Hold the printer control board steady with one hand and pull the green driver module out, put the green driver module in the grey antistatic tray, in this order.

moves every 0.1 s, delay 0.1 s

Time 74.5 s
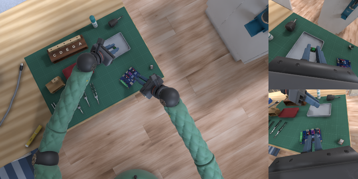C583 R504757296437558552563500578008e598754159 L474762338551567554573500432019e396753195

R512485489500500500527 L496517508
R509489491 L499510502
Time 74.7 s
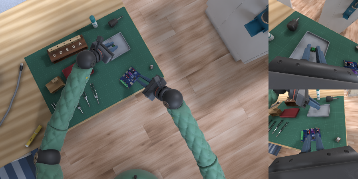C583 R506755294437558552563500578035e600755158 L473766341551567554573500432019e397753196

R508491493 L500506499
hold
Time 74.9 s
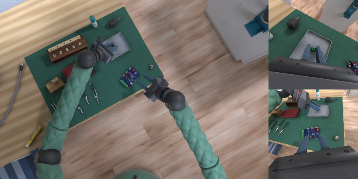C583 R508753292437558552563500577035e602755157 L473768341551567555573500432019e397754196

R501498498 L500500499
hold
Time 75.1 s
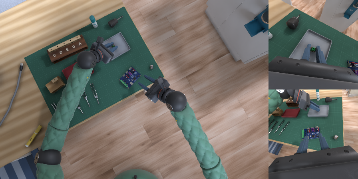C583 R508753292437558552563500578035e602755157 L473768341551567555573500432019e397754196

hold
hold
L501500499
hold
R500499499
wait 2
L500498499
